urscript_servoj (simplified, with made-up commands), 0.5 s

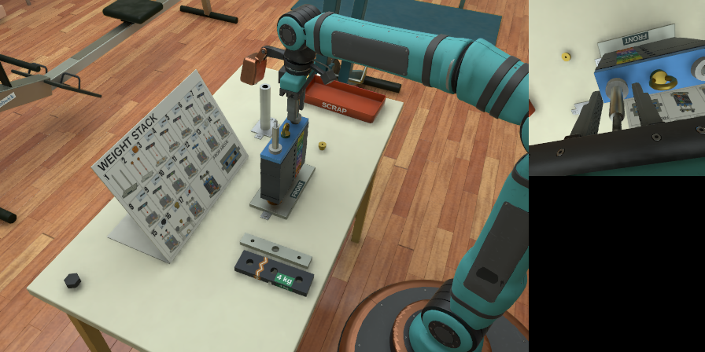R joints -26 -4 103 0 81 -19, 560 240 226, 0 1 -100, -70 72 0, 41. Base. Camera -282 629 914, 67 -24 -71, -34 -94 0
servoj([-0.4468, -0.0745, 1.7916, 0.0036, 1.4151, -0.3277])
rq_move(159)
set_base([0.000, 0.000, 0.0000])

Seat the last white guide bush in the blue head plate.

servoj([-0.4476, -0.0740, 1.7901, 0.0033, 1.4183, -0.3270])
rq_move(211)
